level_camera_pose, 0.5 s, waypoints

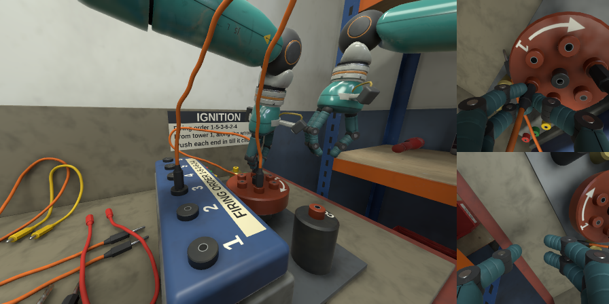R 232 78 353, -12 99 4, -99 -12 2, 26, tips 0 -22 146, 12 21 146, -12 21 146. L 65 117 364, -11 96 26, -51 18 -84, 0, tips 0 6 142, 12 -15 146, -12 -7 144. Base. Head -4 13. Camera 1074, 0 23 97, 100 0 0
R558519338488599504401488502026t500500500i500500500m500500500 L516529341489596526449518416000t500500500i500500500m500500500 B500500500 E500500

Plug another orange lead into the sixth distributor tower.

R558519339t500500499i500500501 L516530341489596526449517415000t500482490i500522492m500513494
